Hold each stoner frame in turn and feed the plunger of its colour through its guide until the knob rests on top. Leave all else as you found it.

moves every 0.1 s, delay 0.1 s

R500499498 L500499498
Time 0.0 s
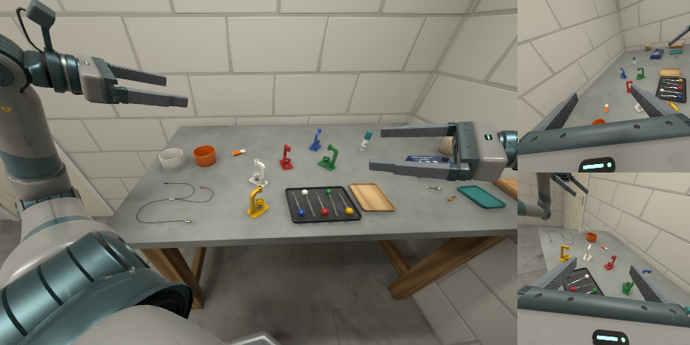C539 R574553340425532558556484581128e639598250 L448529370569531565563518425128e370586321

Le497498496
Le493496491
Le490495488
Le489494486
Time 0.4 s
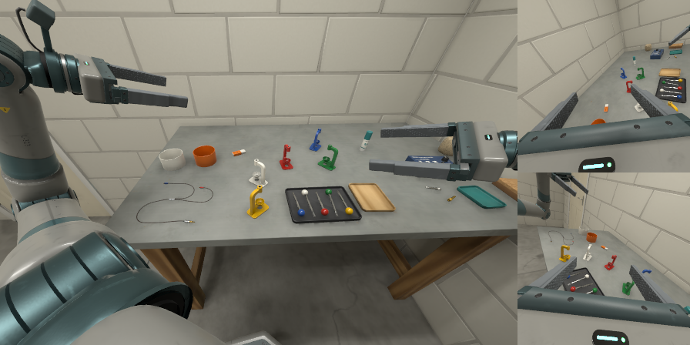C539 R573553340425532558556484581128e639598250 L448529370569531565563517424128e369585320

Le490495487
Le490493486
Le490493486
Le490492486
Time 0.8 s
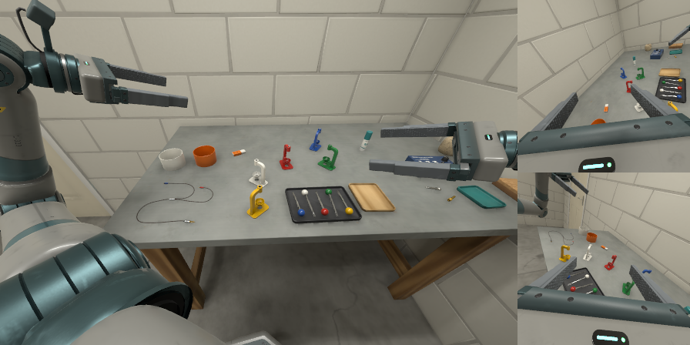C539 R573553340425532558556484581128e639598250 L448529370569531565563518424128e366583315

Le491492487
Le492492488
Le491492486
Le492491487
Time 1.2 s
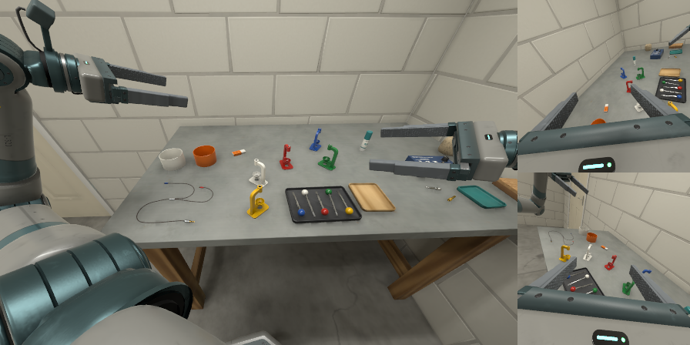C539 R573553340425532558556484581128e639598250 L448529370569532565563517424128e362580310

Le491490485
Le491491485
Le492491486
Le493491487
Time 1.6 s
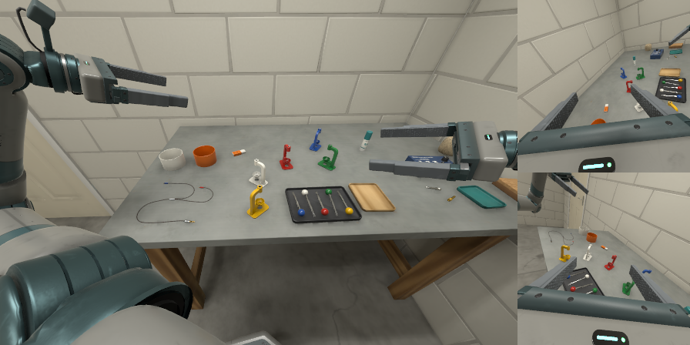C539 R573553340425532558556484581128e639598250 L448529370569532565563518424128e359577305

Le493490487
Le493490487
Le493488486
Le492488484
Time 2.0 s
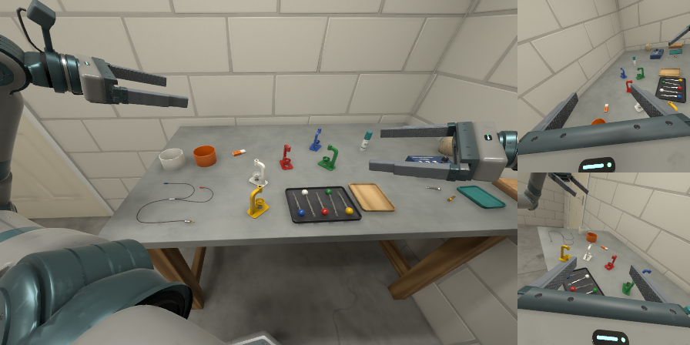C539 R574553340425532558556484581128e639598250 L448529370569532565563518424128e356574300

hold
hold
hold
L501499499
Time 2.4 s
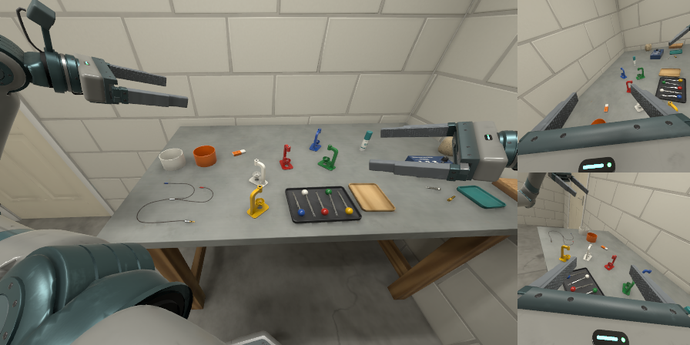C539 R574553340425532558556484581128e639598251 L448529370569531565563518424128e354571296

hold
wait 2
R500504498500500500460 L507507494500500500460
R500509496500500500460 L514515489500501500460e501508498
R499515495500501500460 L519521485500507502460e504514503
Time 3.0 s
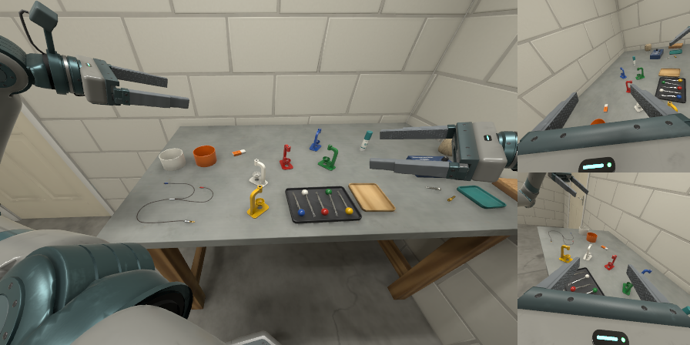C539 R573554340425532558556484581099e640598250 L450530369569532565563517424111e354571296

R499518494500502500460 L521523484499513504460e505515507
R499521494498505500460 L522524484498518506460e504509508
R499522494496508500474 L523525484497521506465e503503508
R499522493495510499500 L523525483497522506500
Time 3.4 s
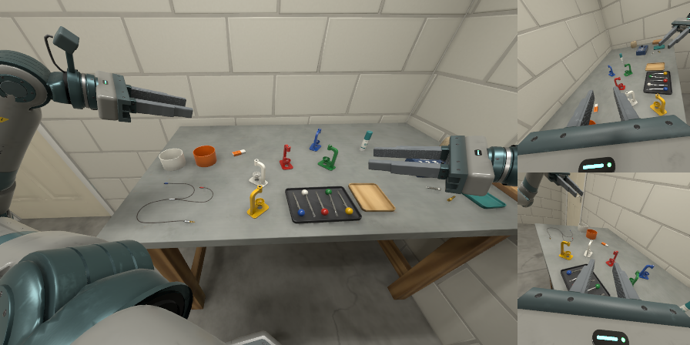C539 R573561338427533560559486579030e639603246 L457539364577536553550519415032e356576297

R499523493495510499500 L522524483497522506500
R499523494495511499500 L522524483497521506500
R499524494495511499500 L522525483497521507500
R499523494495511499500 L522525483497521507500
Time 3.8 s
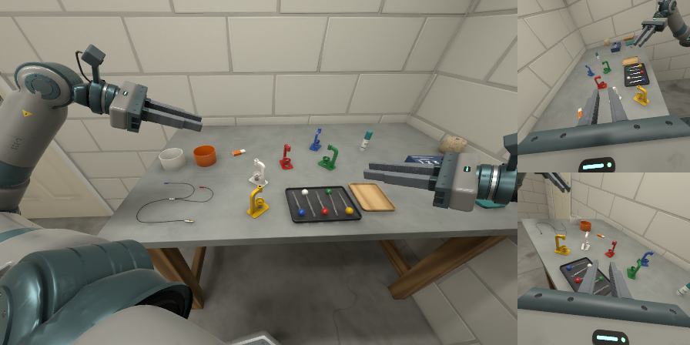C539 R573569337436538567569490572027e640606241 L465548359585543530524518405022e357575300

R499523493494511500500 L522525483497521507500e507491521
R499523493494511500500 L522525483497521506500
R499523493495511499500 L522525483497521506500
R499524494495510499500 L521525484497521506500
